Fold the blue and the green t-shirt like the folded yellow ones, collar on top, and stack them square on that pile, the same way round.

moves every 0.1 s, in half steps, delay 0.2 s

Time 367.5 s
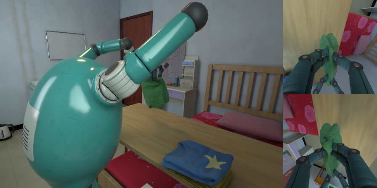C514 R525538490513590543435540436005t500485646i512508647m488507647e545471397 L503538509542589515560460570004t500514646i512491646m488494647e417495544

Rm500490495 B462514457
B461515456
L496498498501500498500 B471511467
B487505484
R513508505499502502500 B499500492
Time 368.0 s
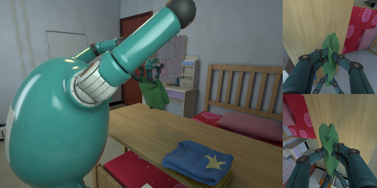C514 R517537472518589541428541444005t500485646i512508647m488507647e527471378 L497538494544589510567460562004t500514646i512491646m488494647e418495539

B503497487
L503500499 B503495476
B503494465
B503493455
R504502502 B503492446
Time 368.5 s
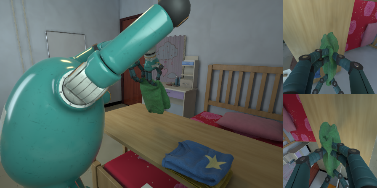C514 R520538465521590539423540450005t500485646i512508647m488507647e521471370 L501539488544589507571460557004t500514646i512491646m488494647e424495538

B503491438
B503490432
B504489427
B504488424
B504488423
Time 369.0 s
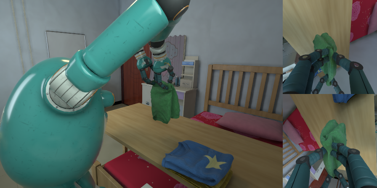C514 R533538439529590534415540467005t500485646i512508647m488507647e514471346 L519539466545589498582460541004t500513646i512491646m488494647e454495531

B505488422
B505489423
B504489427
B503489432
B503490437
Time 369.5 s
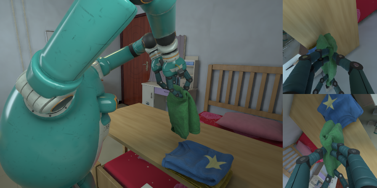C514 R541538400538589524409540494005t500485646i512508647m488507647e496471317 L536538429542589485590460515004t500513646i512491646m488494647e493495511

B504492444
B503493453
Rt500516493i500489495m500488495 B502494463
Rt500515494i500490496m500489496 B502496473
Rt500513495i500491497m500490496 B501498484
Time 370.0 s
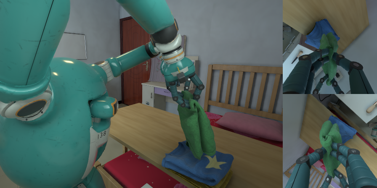C514 R539538372542589516409540513005t500485646i512508647m488507647e476471298 L540538401538589476591460495004t500513646i512491646m488494647e517495488

B500499494
Ri500491496
hold
hold
hold
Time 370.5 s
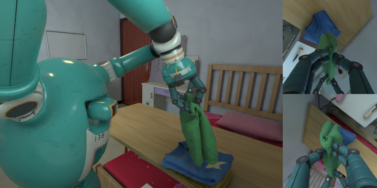C514 R537538362543589513410540519005t500485646i512508647m488507647e471471295 L541538392536589473591460489003t500513646i512491646m488494647e523495482

hold
hold
hold
hold
hold
